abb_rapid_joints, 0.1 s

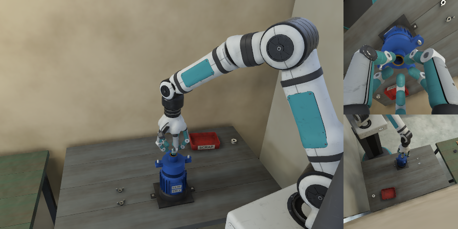R joints -22 22 106 1 52 34, 535 200 249, 0 1 -100, 98 -21 0, 33, tips 0 -28 144, 22 -7 143, 13 18 143, -14 18 143, -22 -7 143. Torso joints 741. Base. Camera -203 558 890, 77 -37 -52, -43 -90 1
MoveAbsJ [-22.5,22.4,105.7,0.6,51.8,34.0], vmax, fine, tool0;
g_MoveTo 33.5;
Set_thumb [0.0,-28.4,144.0];
Set_index [21.8,-7.0,143.2];
Set_middle [13.5,18.5,143.3];
Set_ring [-13.7,18.4,143.1];
Set_little [-22.0,-7.1,143.0];
Set_torso [741.5];
Set_base [0.0,0.0,0.0];

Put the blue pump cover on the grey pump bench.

MoveAbsJ [-22.0,23.4,107.3,0.5,49.2,33.5], vmax, fine, tool0;
g_MoveTo 48.1;
Set_thumb [0.0,-32.3,146.2];
Set_index [30.9,-9.8,146.2];
Set_middle [18.8,26.3,146.4];
Set_ring [-19.0,26.3,146.3];
Set_little [-30.1,-9.8,146.1];
Set_base [0.1,0.1,0.0];
